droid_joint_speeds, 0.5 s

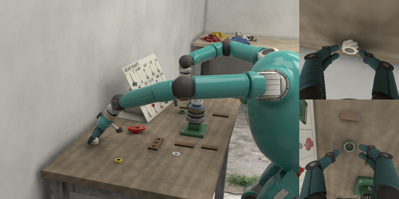R joints 95 69 -75 106 -92 80 48, 497 -217 51, 1 1 -100, -98 -18 -1, 48, tips 0 -33 145, 12 32 147, -12 32 147. L joints 104 54 -103 52 -71 31 110, 774 307 27, 57 -12 -81, 1 99 -14, 51, tips 0 34 145, 12 -34 147, -12 -34 147. Torso joints 410. Camera 60 1807 766, 28 -91 -32, -95 -31 3

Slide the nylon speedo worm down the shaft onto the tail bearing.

[0.00, 0.00, 0.00, 0.00, 0.00, 0.00, 0.00, 0.62, 0.000, 0.000, 0.000, 0.000, 0.000, 0.000, 0.000, 0.000, 0.000, -0.02, -0.02, 0.01, -0.03, 0.01, -0.01, -0.02, 0.70, 0.000, -0.011, 0.002, 0.000, 0.010, 0.000, 0.000, 0.010, 0.000, 0.000]
